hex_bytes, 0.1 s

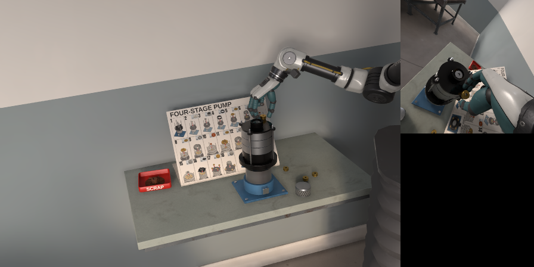R 176 601 1389, 1 100 0, -98 1 -20, 27, tips 15 26 124, 24 68 126, 6 68 126, -10 40 65, -22 39 58. Base. Camera 880, -4 43 90, 100 9 0

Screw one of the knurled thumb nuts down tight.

7FD7FD8027F77F45BFB7D80080080080080080080080080080080080080D7FC80F800800800
